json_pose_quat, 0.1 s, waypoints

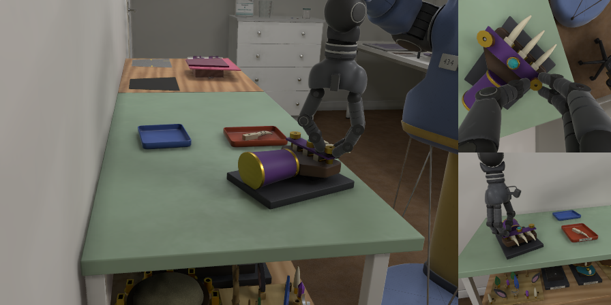R 720 91 921, 0 -1 -100, -65 76 0, 13, tips 0 -19 176, 15 16 178, -15 18 178. Camera 1366 749 1225, -49 -80 -34, -86 51 3
{"arm": {"position": [0.720, 0.091, 0.921], "rotation": [0.002, 0.347, -0.938, 0.002], "gripper": 0.013, "thumb": [0.000, -0.019, 0.176], "index": [0.015, 0.016, 0.178], "middle": [-0.015, 0.018, 0.178]}}

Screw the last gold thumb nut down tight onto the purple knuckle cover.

{"arm": {"position": [0.719, 0.089, 0.921], "rotation": [0.002, 0.138, -0.990, 0.003], "gripper": 0.000, "thumb": [0.000, -0.012, 0.174], "index": [0.015, 0.010, 0.176], "middle": [-0.015, 0.011, 0.176]}}
